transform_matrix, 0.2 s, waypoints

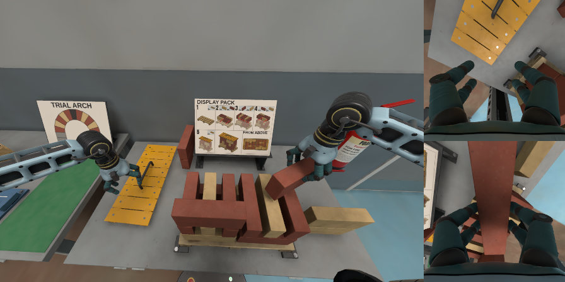R 376 -317 388, 0 0 -100, -92 -38 0, 43, tips 18 -30 130, 19 29 131, -19 29 131, -19 -30 131. L 435 309 264, 0 0 -100, 42 -91 0, 66, tips 18 41 131, 19 -41 131, -19 -41 131, -19 41 131. Base. Camera 137 -8 779, 70 -5 -71, -7 -100 0
right matrix: 0.381 -0.925 0.002 0.376 -0.925 -0.381 0.001 -0.317 0.000 -0.002 -1.000 0.388; gripper: 0.043; thumb: 0.018 -0.030 0.130; index: 0.019 0.029 0.131; middle: -0.019 0.029 0.131; ring: -0.019 -0.030 0.131
left matrix: 0.907 0.421 -0.005 0.435 0.421 -0.907 0.003 0.309 -0.003 -0.005 -1.000 0.264; gripper: 0.066; thumb: 0.018 0.041 0.131; index: 0.019 -0.041 0.131; middle: -0.019 -0.041 0.131; ring: -0.019 0.041 0.131
base: 0.000 0.000 0.000

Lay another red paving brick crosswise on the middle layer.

right matrix: 0.181 -0.984 0.001 0.357 -0.984 -0.181 0.001 -0.282 -0.001 -0.001 -1.000 0.390; gripper: 0.028; thumb: 0.019 0.002 0.118; index: 0.019 -0.016 0.108; middle: -0.019 -0.015 0.108; ring: -0.019 0.015 0.108
left matrix: 0.907 0.421 -0.003 0.435 0.421 -0.907 0.002 0.309 -0.002 -0.003 -1.000 0.264; gripper: 0.067; middle: -0.019 -0.042 0.131; ring: -0.019 0.042 0.131
